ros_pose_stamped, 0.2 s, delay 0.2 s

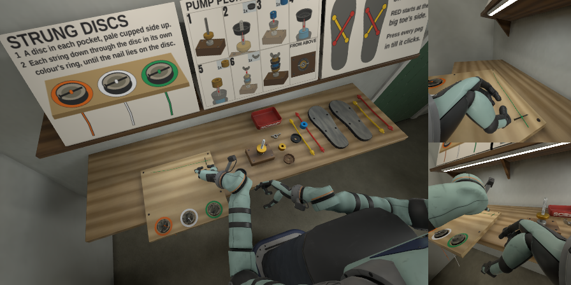R 320 160 63, -5 76 -65, 100 7 0, 39, tips 13 4 105, 12 75 105, 5 37 62. L 511 323 50, 76 -7 -65, -9 -100 0, 5, tips 15 -26 90, 15 -53 92, 6 -36 62. Base. Camera 142 363 802, 53 -12 -84, -30 -95 -4
right_pose: {position: {x: 0.3199, y: 0.1600, z: 0.0627}, orientation: {x: -0.620, y: -0.662, z: -0.287, w: 0.308}}
right_gripper: {position: 0.0388}
right_thumb: {thumb_x: 0.0127, thumb_y: 0.0042, thumb_z: 0.1047}
right_index: {index_x: 0.0124, index_y: 0.0745, index_z: 0.1053}
right_middle: {middle_x: 0.0054, middle_y: 0.0367, middle_z: 0.0625}
left_pose: {position: {x: 0.5107, y: 0.3226, z: 0.0498}, orientation: {x: 0.908, y: -0.043, z: 0.417, w: 0.018}}
left_gripper: {position: 0.0055}
left_thumb: {thumb_x: 0.0149, thumb_y: -0.0264, thumb_z: 0.0902}
left_index: {index_x: 0.0149, index_y: -0.0529, index_z: 0.0918}
left_middle: {middle_x: 0.0056, middle_y: -0.0360, middle_z: 0.0619}
base: {forward: 0.0000, left: 0.0000, turn_left: 0.000}

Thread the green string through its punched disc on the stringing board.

right_pose: {position: {x: 0.3197, y: 0.1597, z: 0.0627}, orientation: {x: -0.620, y: -0.663, z: -0.287, w: 0.307}}
right_gripper: {position: 0.0390}
right_thumb: {thumb_x: 0.0127, thumb_y: 0.0043, thumb_z: 0.1048}
right_index: {index_x: 0.0132, index_y: 0.0746, index_z: 0.1053}
right_middle: {middle_x: 0.0054, middle_y: 0.0361, middle_z: 0.0624}
left_pose: {position: {x: 0.5233, y: 0.3148, z: 0.0351}, orientation: {x: 0.904, y: -0.038, z: 0.425, w: 0.019}}
left_gripper: {position: 0.0060}
left_thumb: {thumb_x: 0.0150, thumb_y: -0.0264, thumb_z: 0.0902}
left_index: {index_x: 0.0150, index_y: -0.0526, index_z: 0.0918}
left_middle: {middle_x: 0.0056, middle_y: -0.0361, middle_z: 0.0620}
base: {forward: 0.0000, left: -0.0001, turn_left: 0.000}
